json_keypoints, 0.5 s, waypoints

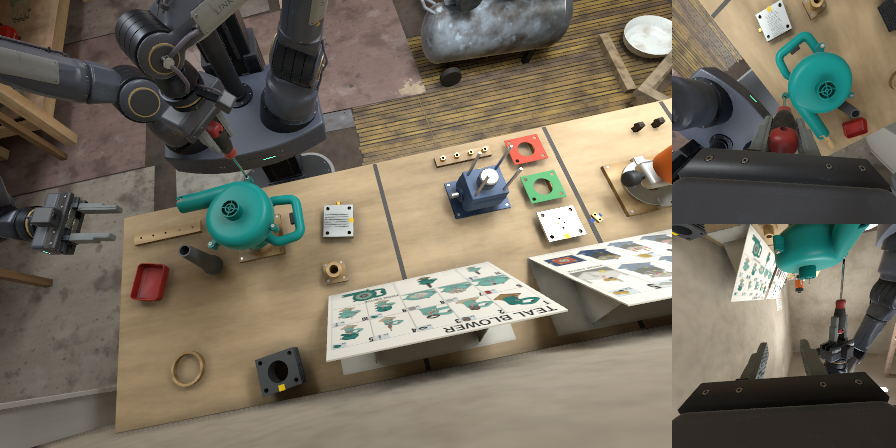R 405 -196 336, 18 98 -7, -98 18 -1, 45. L 278 32 343, 0 0 -100, 76 -65 0, 32. Base. Camera 714 242 888, -36 -3 -93, 19 98 -10
{"right": {"points": [383.1, -313.9, 344.2, 436.9, -202.0, 336.3, 372.8, -190.2, 335.8]}, "left": {"points": [277.4, 31.5, 463.3, 297.2, 14.8, 343.4, 258.2, 48.6, 343.3]}, "base": [0.0, 0.0, 0.000]}

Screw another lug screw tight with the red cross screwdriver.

{"right": {"points": [384.4, -313.4, 345.5, 437.2, -201.3, 336.2, 373.0, -190.0, 335.6]}, "left": {"points": [280.0, 31.3, 461.0, 274.5, 10.7, 341.0, 286.1, 51.2, 340.9]}, "base": [0.2, 0.2, 0.000]}
